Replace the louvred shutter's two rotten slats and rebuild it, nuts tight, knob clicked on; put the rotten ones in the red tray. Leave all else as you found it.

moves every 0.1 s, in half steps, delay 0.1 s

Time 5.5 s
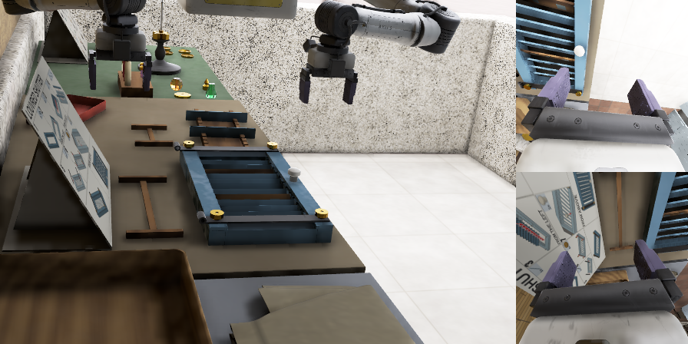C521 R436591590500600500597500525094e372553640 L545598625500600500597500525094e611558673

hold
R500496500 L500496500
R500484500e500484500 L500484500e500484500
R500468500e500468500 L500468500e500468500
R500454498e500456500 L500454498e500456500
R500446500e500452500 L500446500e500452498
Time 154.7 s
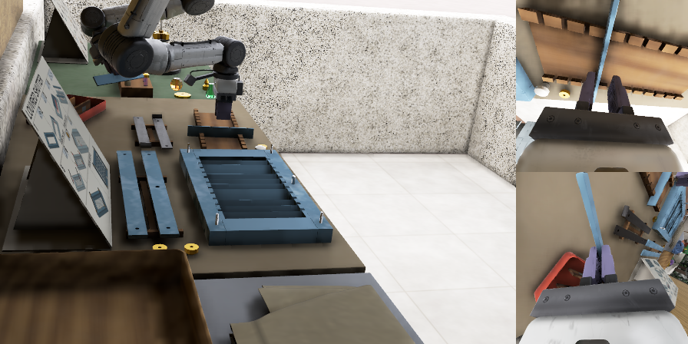C521 R405626756552575460560434454005e455566798 L486638706500600500483500599024e428584649

L500534497500502500500
L499530498
L500524500
L498514501
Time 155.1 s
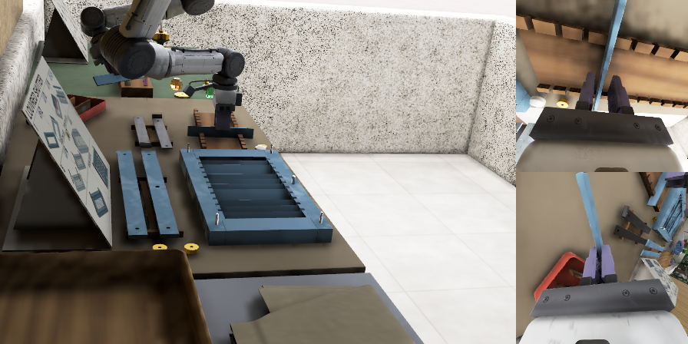C521 R405626756552575460560434454005e455566798 L486645706500600500485500599024e430584648

hold
hold
L500500500500500500476
Le494498505
hold
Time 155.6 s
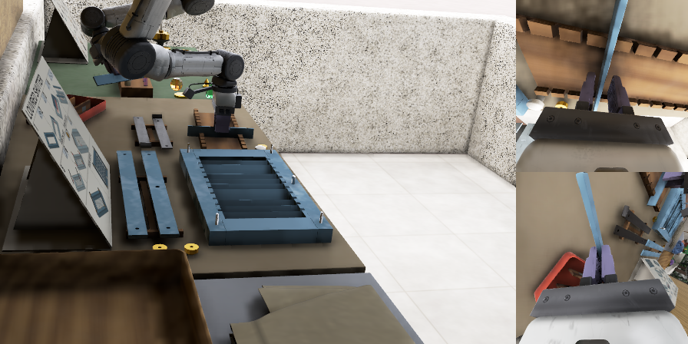C521 R405626756552575460560434454005e455566798 L486646706500600500485500599024e430584648

hold
hold
hold
hold
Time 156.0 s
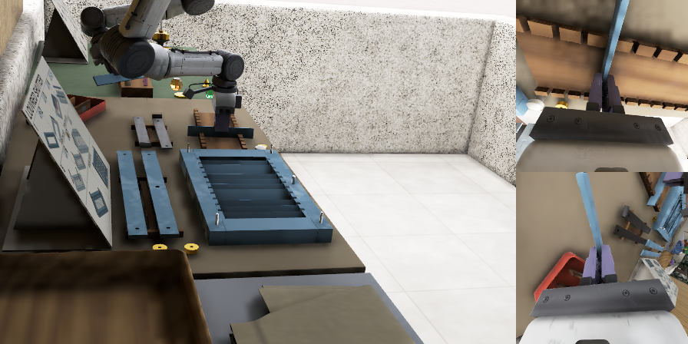C521 R405626756552575460560434454005e455567798 L486646706500600500485500599005e429584649

hold
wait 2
L500486500
L500468500
L500446500
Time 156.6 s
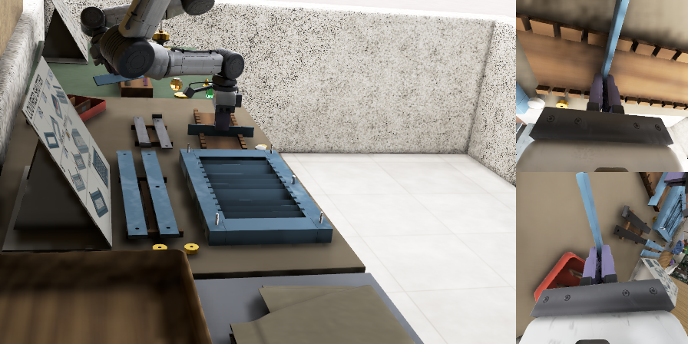C521 R405626756552575460560434454005e455567798 L486644706500600500485500599005e429584649

L493432501497496500500
L462434508482480494500
L426448518464460488500
L393472528448444481500
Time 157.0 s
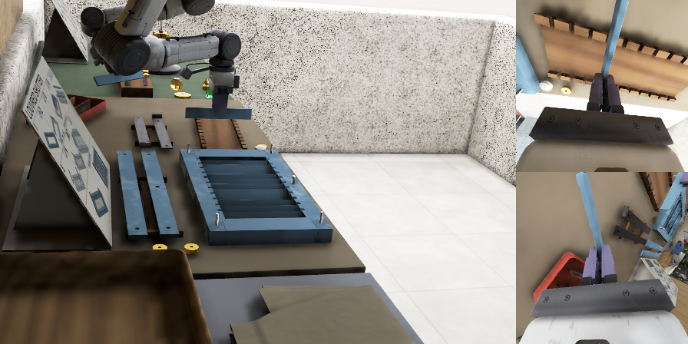C521 R405626756552575460560434454005e455567798 L481631707503600492476508597005e426583649

L380490531442434475500
L379498534445432466500e461476522
L389498533453436463500e456470529
L412498530466450469500e461472525
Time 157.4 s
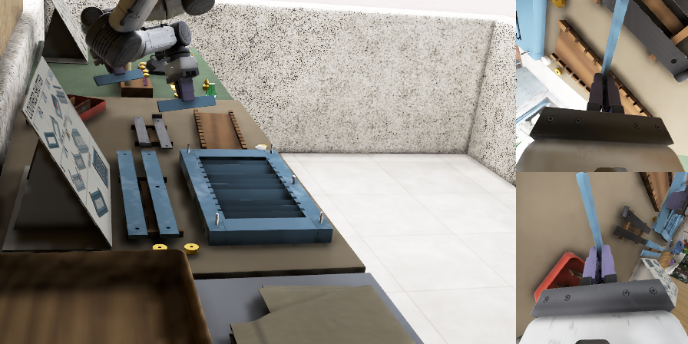C521 R405626756552575460560434454005e455567798 L457629713533587463444550566005e420579652

L444498521478466477500e471476519
L475500511490484488500e481486511
L491500502497494497500e493494504
hold
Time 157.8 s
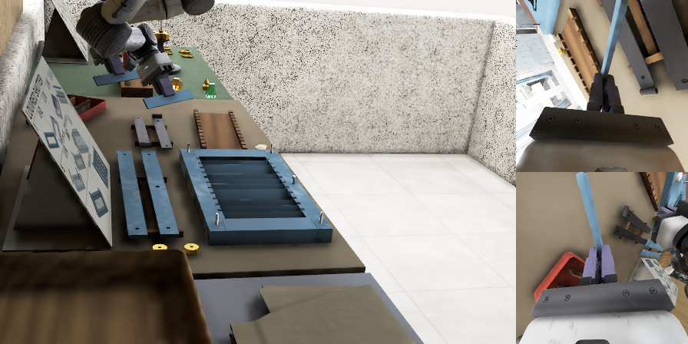C521 R405626756552575460560434454005e455567798 L447629717552575460440566546005e414574657

L502500499
hold
hold
B499502499
B496506495
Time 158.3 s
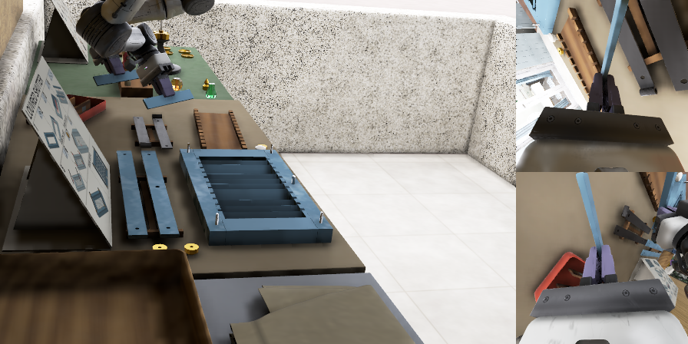C521 R405626756552575460560434454005e455566797 L447629717552576461440565546005e414574656

B492512489
B488519483
B484525478
B480531473
